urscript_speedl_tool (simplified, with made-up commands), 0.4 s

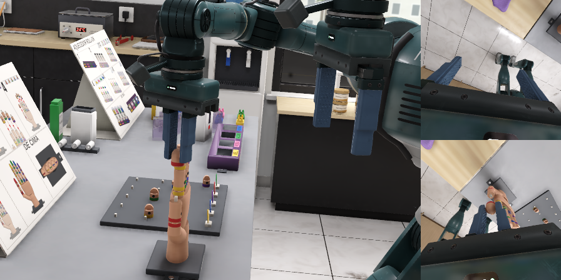R -32 293 978, 0 100 1, -83 0 56, 19. L 164 181 739, 0 100 0, -19 0 98, 110. Base. Camera 512, 2 27 96, 100 -7 0

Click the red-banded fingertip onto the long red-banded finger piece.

right: speedl(in_tool([0.002, -0.001, 0.054, 0.00, 0.01, 0.02]), a=5)
right: rq_move(254)
left: speedl(in_tool([0.000, 0.000, 0.000, 0.00, 0.00, 0.00]), a=5)
left: rq_move(0)
set_base([0.000, 0.000, 0.000])
